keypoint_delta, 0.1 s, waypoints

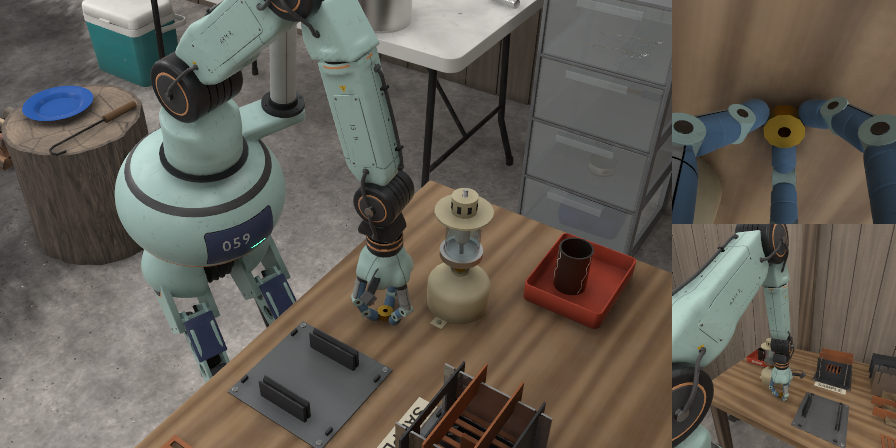R 43 974 960, 0 100 0, -65 0 76, 24, tips 0 -20 147, 17 10 147, -17 10 147. Base. Camera 989, -3 63 78, 100 4 0

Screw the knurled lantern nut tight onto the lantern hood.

R500494500489500513511500488t500511494i486491492m514492491 B500500500
